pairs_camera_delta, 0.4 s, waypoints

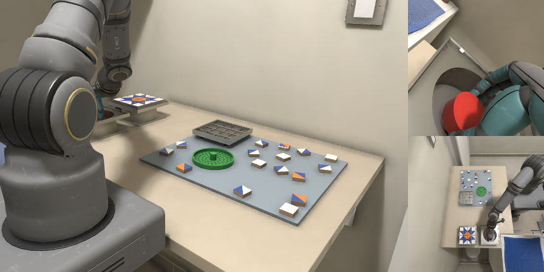R -318 -51 949, -13 88 45, -66 -42 63, 44, tips 13 5 104, 17 62 105, 4 61 105. Base. Camera 346, 3 -93 -36

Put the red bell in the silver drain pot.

position x=-1 y=+12 z=+5 rotation rx=-0.2 ry=+0.2 rz=-0.4 grip=-15 thumb thumb_x=+1 thumb_y=+11 thumb_z=+0 index index_x=+0 index_y=-5 index_z=-1 middle middle_x=+0 middle_y=-5 middle_z=-1 | base forward=+1 left=+1 turn_left=-0.1
